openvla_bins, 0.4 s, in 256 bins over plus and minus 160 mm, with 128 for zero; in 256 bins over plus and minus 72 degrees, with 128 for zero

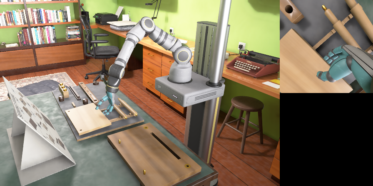R -203 87 1163, -72 68 -15, 48 64 60, 36, tips 12 21 104, 18 69 105, 3 69 106. Base. Camera 620, 0 -91 -42

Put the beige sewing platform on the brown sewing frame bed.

128 128 128 128 128 128 87 128 134 128 128 129 127 128 128 128 128 128 128
